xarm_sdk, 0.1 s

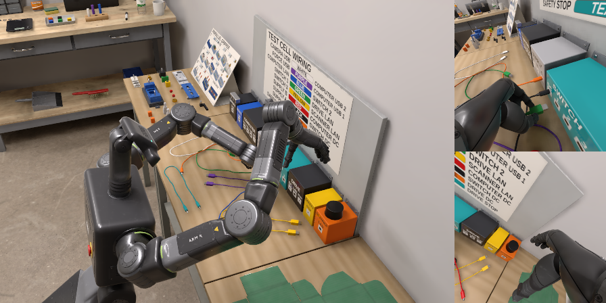R 593 -119 374, 0 0 -100, 100 0 0, 96, tips 15 -12 123, 21 106 124, 4 106 125, -13 107 122, -28 104 102. L 639 245 56, 45 0 -89, 2 -100 1, 4, tips 16 -33 124, 16 -58 125, 6 -45 62, -10 -43 55, -22 -42 50. Base. Camera 4 -1021 1183, 29 75 -59, 93 -36 0
right.set_servo_cartesian([593.3, -119.3, 374.2, -179.9, 0.0, 89.9])
right.set_gripper_position(850)
right.move_thumb(15.0, -12.0, 123.1)
right.move_index(21.1, 105.6, 124.2)
right.move_middle(4.0, 106.3, 125.3)
right.move_ring(-12.5, 106.7, 121.6)
right.move_little(-28.1, 104.3, 102.2)
left.set_servo_cartesian([638.9, 245.4, 55.6, 179.5, -26.9, 1.2])
left.set_gripper_position(33)
left.move_thumb(15.6, -33.2, 123.7)
left.move_index(15.7, -58.4, 125.4)
left.move_middle(6.4, -45.4, 61.5)
left.move_ring(-10.2, -43.5, 55.2)
left.move_little(-22.3, -41.9, 50.2)
base.move(0.0, 0.0, 0.0)

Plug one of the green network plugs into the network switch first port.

right.set_servo_cartesian([593.4, -119.1, 374.2, -179.9, 0.1, 89.9])
right.move_thumb(14.9, -12.0, 123.1)
left.set_servo_cartesian([640.4, 245.2, 55.4, 179.5, -26.9, 1.1])
left.set_gripper_position(0)
left.move_thumb(17.7, -50.8, 117.5)
left.move_index(18.9, -40.8, 118.3)
left.move_middle(6.3, -45.4, 62.0)
left.move_ring(-10.3, -43.7, 55.1)
left.move_little(-21.5, -41.9, 50.9)
base.move(0.0, 0.1, 0.0)
